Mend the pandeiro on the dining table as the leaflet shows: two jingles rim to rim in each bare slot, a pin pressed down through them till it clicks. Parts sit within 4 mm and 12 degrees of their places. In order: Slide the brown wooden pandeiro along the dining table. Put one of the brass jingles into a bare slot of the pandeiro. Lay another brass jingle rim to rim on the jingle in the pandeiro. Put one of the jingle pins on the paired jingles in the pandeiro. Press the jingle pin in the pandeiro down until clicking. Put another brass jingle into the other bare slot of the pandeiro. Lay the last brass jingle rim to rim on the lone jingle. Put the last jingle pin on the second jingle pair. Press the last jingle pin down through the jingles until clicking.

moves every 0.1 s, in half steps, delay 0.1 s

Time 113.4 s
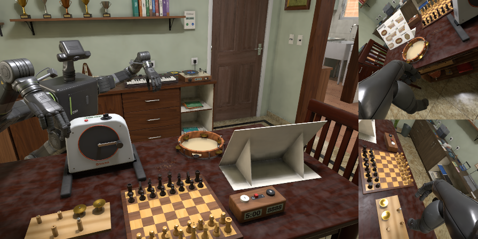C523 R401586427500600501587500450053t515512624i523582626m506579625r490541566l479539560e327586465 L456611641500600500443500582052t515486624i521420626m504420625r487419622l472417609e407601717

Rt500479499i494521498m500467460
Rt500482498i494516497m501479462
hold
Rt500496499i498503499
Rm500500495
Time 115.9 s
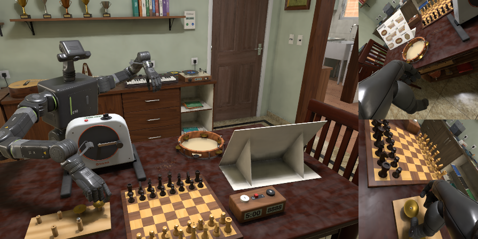C523 R422657431500600500590500457033t515514609i516580611m506544574r490540566l478539560e325615464 L456611641500600500443500582052t515486624i521420626m504420625r487419622l472417609e407602717

hold
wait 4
R499510503t500501499i500499499
R499524503503500501500t500503500i500497499m500500499r500500499l501500499
R499528503t500501499i500499498m501500500r500501500l501500500
R501524502t500503499i500498500m500500499
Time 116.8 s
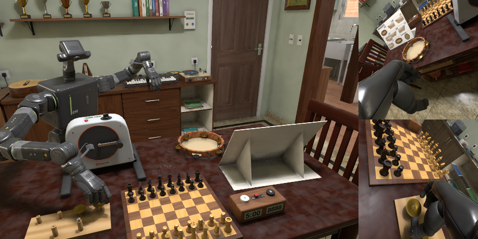C523 R422661431500600501590501457031t515515609i516578610m506544574r490540566l479539559e326615464 L456611641500600500443500582052t515486624i521420626m504420625r487419622l472417609e407602717

R501512502t500500499i500501499m500500501r500500501
R498504501
hold
Rt501504499i501496499
Rt502510498i501490499m500500499
Ri501489499
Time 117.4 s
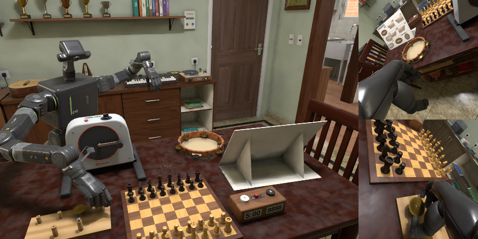C523 R422663431500600501590501457029t515516608i516578608m506544575r490540567l479539560e326617464 L456611641500600500443500582052t515486624i521420626m504420625r487419622l472417609e407602717

Rt501509499i500495499
Rt500501499i501496498r500500499
Rt499504498i501493497m500500497r500500497l500500497
Rt499505497i501491496
Rt500502499i501496499m500500497r500500497
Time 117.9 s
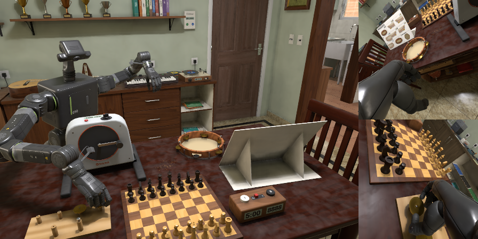C523 R422663432500600501590500457023t517520607i516573608m506544573r490540565l479539559e326617464 L456611641500600500443500582052t515486624i521420626m504420625r487419622l472417609e407602717

Rm500500497r500500497l500500498
Rl500501498
hold
hold
R498490501
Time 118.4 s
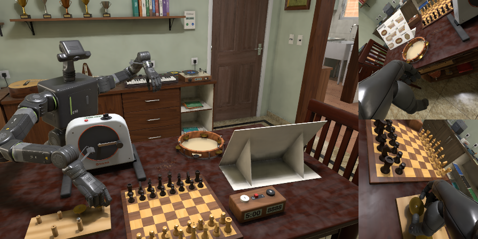C523 R422663431500600501590501457023t517520607i517573608m506544569r490540561l479540555e326617464 L456611641500600500443500582052t515486624i521420626m504420625r487419622l472417609e407602717

R498482501
R500470500
R498460501
R498442501e500474496
R493428499
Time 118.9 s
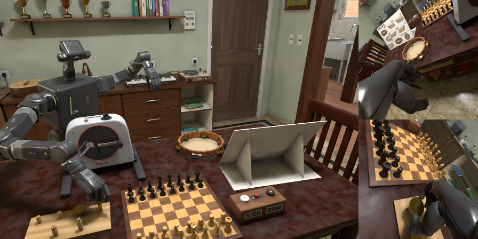C523 R422657432500600501590501457023t517520607i517573608m506544569r490540561l479540555e326615464 L456611641500600500443500582052t515486624i521420626m504420625r487419622l472417609e407602717

R488412497
R478404495500502500500
R471398493
R466394493500502500500
R466392493500504500500
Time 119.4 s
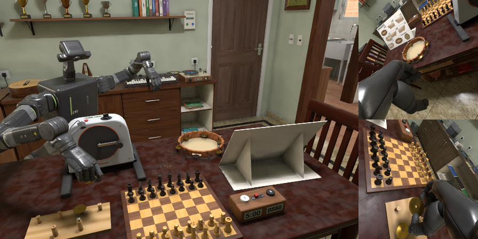C523 R418633430500600501590500456023t517520607i517573608m506544569r490540561l479540555e324607463 L456611641500600500443500582052t515486624i521420626m504420625r487419622l472417609e407602717

R465392491e500458500
R465392491500502500500e503454501
R465394491500502500500
R468400492501504502500
R471402493
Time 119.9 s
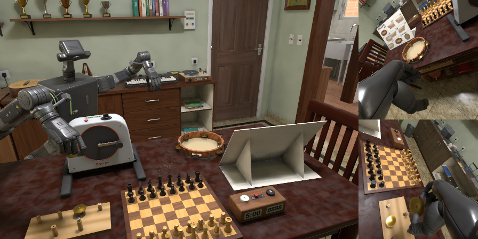C523 R409605428500600501588500453023t517520607i517573608m506544569r490540561l479540555e324596463 L456611641500600500443500582052t515486624i521420626m504420625r487419622l472417609e407601717

R474416496498502501500
R477430497498502501500
R483448497
R488462497500502500500
R493480499
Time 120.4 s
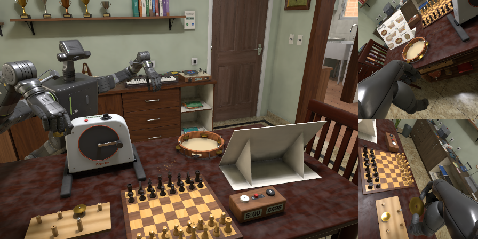C523 R403586426500600500587500451023t517520607i517573608m506544569r490540561l479540555e328587464 L456611641500600500443500582052t515486624i521420626m504420625r487419622l472417609e407601717

hold
hold
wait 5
B500502499
B501506497
B503512495
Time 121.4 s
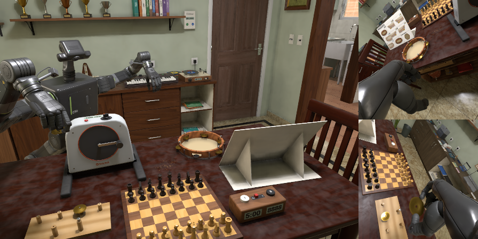C523 R403585426500600500587500451023t517520607i517573608m506544569r490540561l479540555e329586465 L456611640500600500443500582052t515486624i521420626m504420625r487419622l472417609e407601717

B505519492
R504498505 B507525489
B509531486
B510537483
B511543481
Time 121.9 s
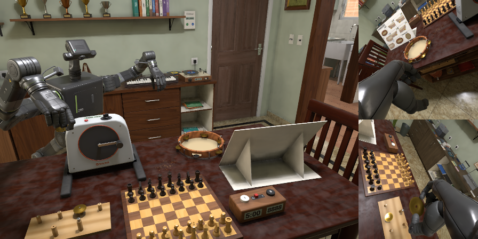C523 R405585432500600500585500448023t517520607i517573608m506544569r490540561l479540555e332586473 L465611644501600500445500584052t515486624i521420626m504420625r487419622l472417609e418601723

B513548478
B514552476
B516557474
B517561473
B518564471
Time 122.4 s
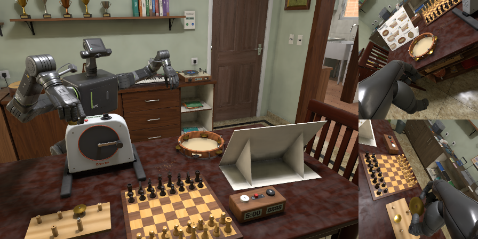C523 R410585445500600500581500441023t517520607i517573608m506544569r490540561l479540555e341586492 L488611652500600500452500588052t515486624i521420626m504420625r487419622l472417609e448601734

B518566470
B519568469
B520570468
B520572467
B520572468
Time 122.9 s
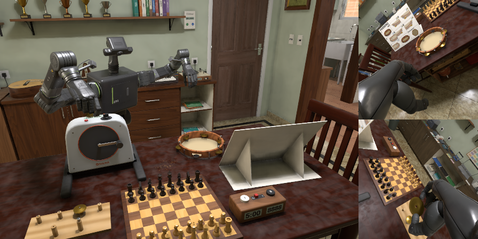C523 R419585463500600500574500432023t517520607i517573608m506544569r490540561l479540555e356586517 L520610660500600500463500593052t515486624i521420626m504420625r487419622l472417609e489601745

B520571468
R498498501 B520571468
B519569468
B519566470
B518563471
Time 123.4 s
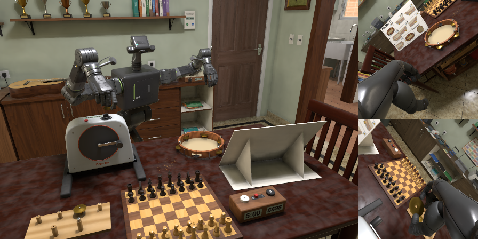C523 R432585483500600500564500423023t517520607i517573608m506544569r490540561l479540555e378586546 L558611664500600500475500597052t515486624i521420626m504420625r487419622l472417609e542601753

B517561472
B516558474
B514553477
B513548478
B512544480
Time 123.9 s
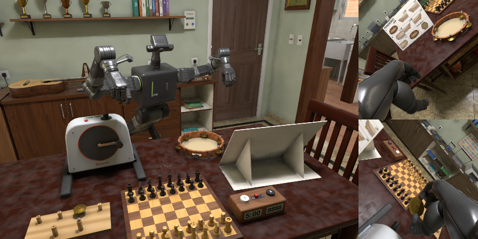C523 R443585494500600500557500418023t517520607i517573608m506544569r490540561l479540555e392586561 L584611664500600500484500599052t515486624i521420626m504420625r487419622l472417609e572601754

B510538483
B508532486
B507526488
B505520491
B504513494
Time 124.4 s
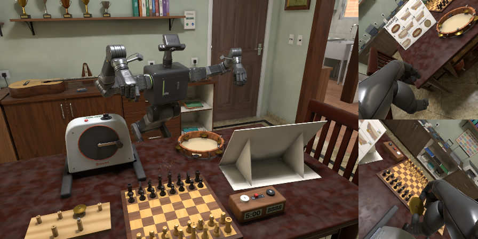C523 R450585502500600500552500415023t517520607i517573608m506544569r490540561l479540555e404586571 L602611663500600500490500599052t515486624i521420626m504420625r487419622l472417609e595601754

B502507497
hold
hold
hold
hold
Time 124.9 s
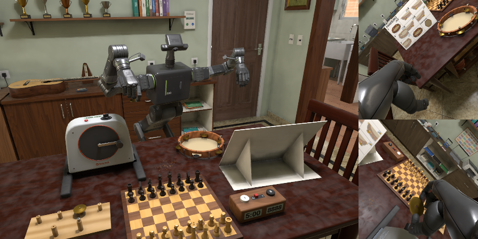C523 R451585503500600500551500414023t517520607i517573608m506544569r490540561l479540555e406586573 L605611662500600500491500600052t515486624i521420626m504420625r487419622l472417609e600601753

hold
R515508504500496500500
R529520507500490500500
R551536510500484500500
R565548513500480500500
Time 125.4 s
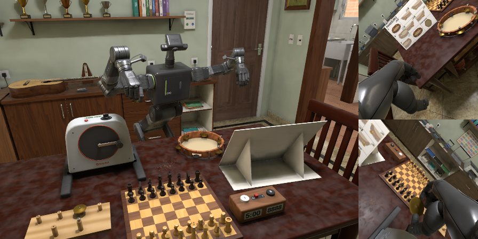C523 R455588504500600500554500416023t517520607i517573608m506544569r490540561l479540555e407587573 L605611662500600500491500600052t515486624i521420626m504420625r487419622l472417609e600601753

R579556515500476500500
R583560515499474498500
R586562516499472498500
R584564517500474500500
R586564516500474500500e532524488
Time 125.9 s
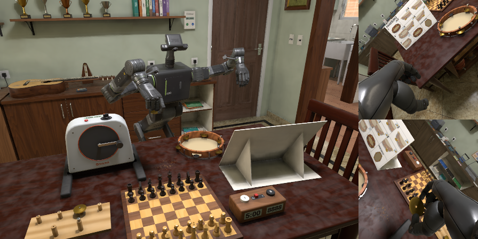C523 R475603507500600500571500430023t517520607i517573608m506544569r490540561l479540555e411595570 L605611662500600500491500600052t515486624i521420626m504420625r487419622l472417609e600601753

R583564515500472500500
R582566516499472498500
R579570515499474498500
R567572514500476500500
R560574513500478500500
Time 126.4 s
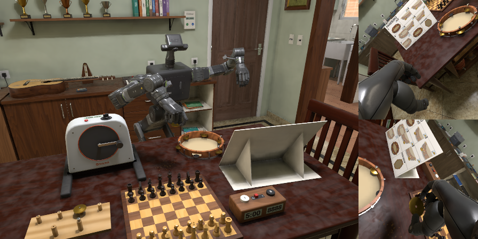C523 R498621511500600500586500449023t517520607i517573608m506544569r490540561l479540555e421603567 L605611662500600500491500600052t515486624i521420626m504420625r487419622l472417609e600601753

R551574510499482498500
R548576509499484498500
R541576508500486500500e527530501
R536576508500486500500e525528502
R529572507499488498500
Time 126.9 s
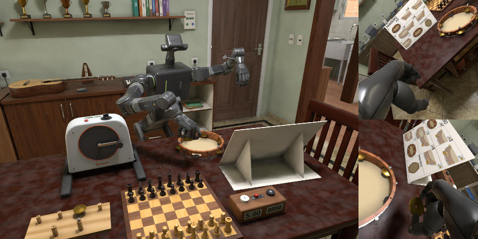C523 R513644514499600500594501466023t517520607i517573608m506544569r490540561l479540555e431614566 L605611662500600500491500600052t515486624i521420626m504420625r487419622l472417609e600601753

R525564506499490498500
R518546505500492500500
R512532503500494500500
R505516502
hold
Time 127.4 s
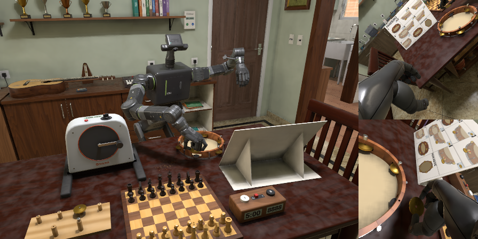C523 R519658515500600500596501474023t517520607i517573608m506544569r490540561l479540555e436619567 L605611662500600500491500600052t515486624i521420626m504420625r487419622l472417609e600601753

hold
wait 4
R496496500
hold
hold
R498498501
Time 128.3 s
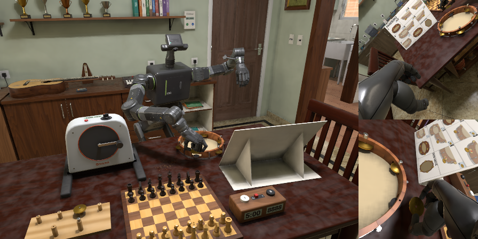C523 R519657515500600500596500473023t517520607i517573608m506544569r490540561l479540555e435619567 L605611662500600500491500600052t515486624i521420626m504420625r487419622l472417609e600601753

hold
R498506501
R498522501
R499532503
R500536504499500498500
R500532504
R498528505
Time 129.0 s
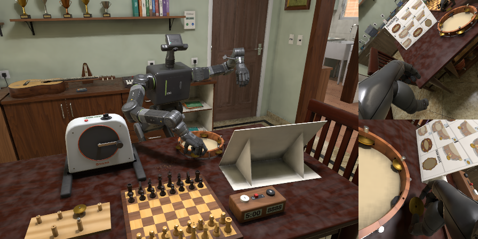C523 R519665515500600500596500473023t517520607i517573608m506544569r490540561l479540555e435623568 L605611662500600500491500600052t515486624i521420626m504420625r487419622l472417609e600601753

R500518504
R499508503
hold
hold
R498498505
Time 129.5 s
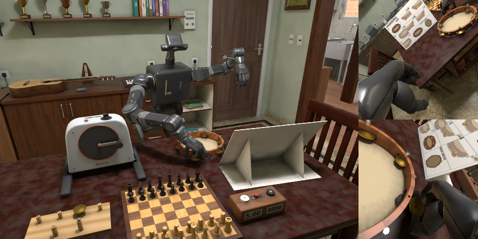C523 R519668516500600500596499473023t517520607i517573608m506544569r490540561l479540555e435625568 L605611662500600500491500600052t515486624i521420626m504420625r487419622l472417609e600601753

R499496512501500502500
R500496515
R503496516
R504498518
R504498518
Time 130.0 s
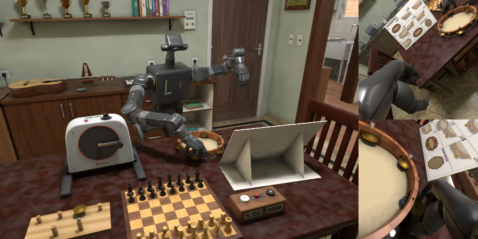C523 R520668519499600500596501473023t517520607i517573608m506544569r490540561l479540555e434625569 L605611662500600500491500600052t515486624i521420626m504420625r487419622l472417609e600601753

R501498517
R502498514
R500502511
R501504506
hold
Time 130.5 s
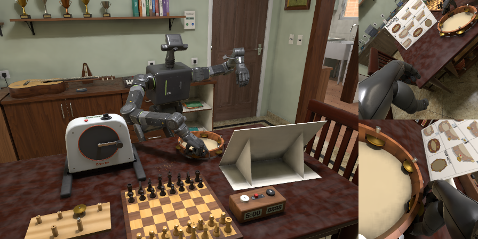C523 R521669522500600500596500473023t517520607i517573608m506544569r490540561l479540555e433626569 L605611662500600500491500600052t515486624i521420626m504420625r487419622l472417609e600601753

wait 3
Rt499501500i500498499
Rt501500500i500499500
Rt500499500i500501500
Rt500498500i500502500
Rt498497500i500503500
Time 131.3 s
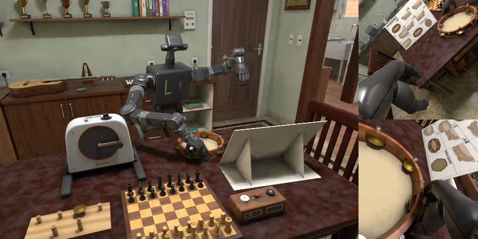C523 R521669522500600500596500473023t517520607i517573608m506544569r490540561l479540555e433626569 L605611662500600500491500600052t515486624i521420626m504420625r487419622l472417609e600601753

Rt498497500i500504500
Rt500496501i500504500
Rt501498500i499503500m500500503r500500502l500500502
Rm500500504l500499503
Rm500500504r500500502
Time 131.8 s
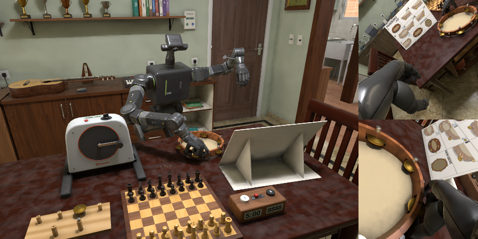C523 R521669522500600500596501473031t516515607i517578608m506544569r490540562l479540555e433626569 L605611662500600500491500600052t515486624i521420626m504420625r487419622l472417609e600601753

R496498495r500500502l500499502
R493498485m500500502r500500502
R492498477r500500502l501500501e505490498
R491498475
R490498478t500506499i500494500l500500501
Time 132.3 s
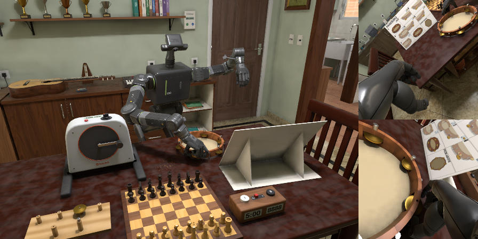C523 R520669520500600500596500473031t516515607i516579608m506544574r490540565l478539559e434625569 L605611662500600500491500600052t515486624i521420626m504420625r487419622l472417609e600601753

R492500482t501511499i501489500
R494504487t500502499i500498499m500500499
R497508493t500502499i500498499m500500497r500500498l500500498
Rt500500501i500496500m500500501r500500501l501500500
R497502499t500502501i500496501m500500501r500500501
